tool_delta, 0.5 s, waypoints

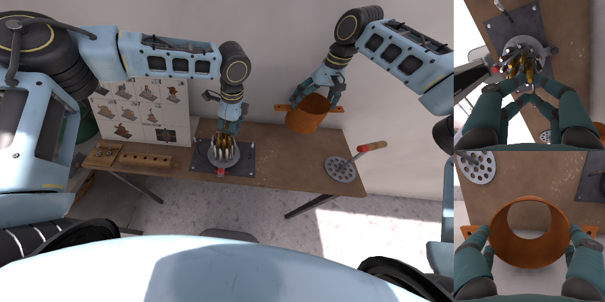R 302 362 434, 0 100 0, -100 0 4, 112, tips 19 -67 129, 19 67 130, -19 67 130, -19 -67 130. L 12 398 338, 0 100 0, 41 0 91, 5, tips 18 11 131, 19 -10 131, -19 -5 130, -19 6 130. Base. Head 7 57. Camera 1368, 0 85 53, 100 0 0

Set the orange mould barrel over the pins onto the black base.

R501501496500500500491t497536505i504441501m504447502r504559501 L500498510500500500495t500488495i500520490m500515492r500485492 B500500500
